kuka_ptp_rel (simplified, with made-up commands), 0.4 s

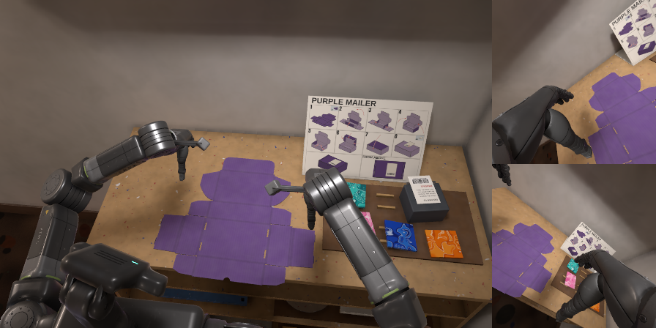R joints 17 119 16 118 111 -71 34, 352 -351 425, 0 0 -100, 100 0 0, 96, tips 15 -12 123, 21 106 124, 4 104 125, -13 106 122, -28 104 102. L joints 95 11 -60 90 55 -109 65, 504 -5 368, 0 0 -100, -100 0 0, 96, tips 15 12 123, 21 -106 124, 4 -106 125, -13 -107 122, -28 -104 102. Torso joints 321. Base. Camera -199 -300 1241, 62 11 -77, 12 -99 -5

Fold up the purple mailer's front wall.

R: PTP_REL {A1 -0.04, A2 -0.01, A3 -0.01, A4 0.03, A5 -0.03, A6 0.05, A7 0.04}
R: GRIP(71.6)
R: SET_index({index_x -5.3, index_y 0.0, index_z -0.1})
R: SET_middle({middle_x 2.4, middle_y -54.0, middle_z -50.9})
R: SET_ring({ring_x 2.1, ring_y -64.2, ring_z -54.0})
R: SET_little({little_x 7.5, little_y -66.7, little_z -37.3})
L: PTP_REL {A1 0.02, A2 -0.07, A3 -0.03, A4 -0.06, A5 -0.02, A6 0.00, A7 0.00}
